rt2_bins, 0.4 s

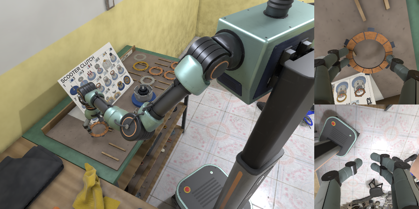R 285 -276 158, 1 -1 -100, 64 -77 1, 16, tips 0 -17 146, 12 16 147, -12 16 147. L 450 518 90, 0 0 -100, -3 100 0, 75, tips 0 49 145, 12 -43 147, -12 -43 147. Base. Camera -291 648 940, 59 -38 -71, -55 -83 -1

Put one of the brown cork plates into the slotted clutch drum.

0 128 128 128 128 128 128 223 128 128 128 128 128 128 128 128 128 146 75 151 128 128 128 133 128 128 128 128 128 128 128 128 128 128 128 128
